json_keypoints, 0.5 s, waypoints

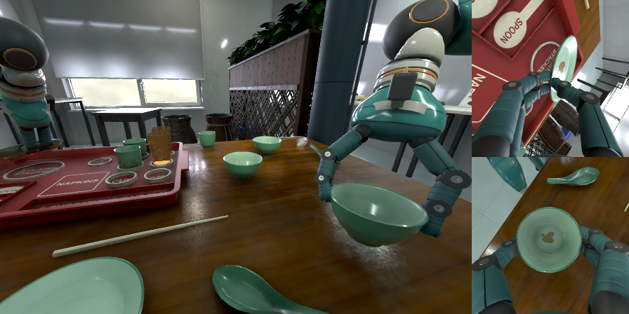R 379 -168 825, -39 31 -87, 63 78 0, 82, tips 0 -53 145, 12 48 147, -12 45 147. L 591 473 840, 33 54 -77, 39 67 63, 0, tips 0 8 145, 12 -6 146, -12 -6 146. Base. Head 0 21. Camera 190 0 957, 94 0 -35, 0 -100 0
{"right": {"points": [425.6, -205.6, 928.7, 346.7, -207.8, 824.8, 410.9, -128.3, 824.6], "thumb": [0.0, -52.7, 145.3], "index": [11.5, 47.9, 146.6], "middle": [-11.5, 45.2, 146.8]}, "left": {"points": [551.9, 407.9, 933.1, 594.9, 479.9, 846.8, 587.2, 466.5, 834.1], "thumb": [0.0, 8.0, 145.1], "index": [11.5, -6.1, 145.6], "middle": [-11.5, -5.6, 146.0]}, "base": [0.0, 0.0, 0.000], "head": [-0.002, 0.359]}

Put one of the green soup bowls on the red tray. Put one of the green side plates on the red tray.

{"right": {"points": [425.5, -205.9, 929.1, 351.5, -202.1, 825.2, 406.0, -134.7, 825.0], "thumb": [0.0, -38.6, 145.5], "index": [11.5, 33.9, 145.7], "middle": [-11.5, 33.1, 145.7]}, "left": {"points": [551.4, 406.4, 924.9, 595.1, 478.7, 839.1, 587.4, 465.4, 826.3], "thumb": [0.0, -23.1, 124.1], "index": [11.5, 17.3, 132.6], "middle": [-11.5, 18.8, 131.9]}, "base": [0.1, 0.1, 0.000], "head": [-0.003, 0.359]}
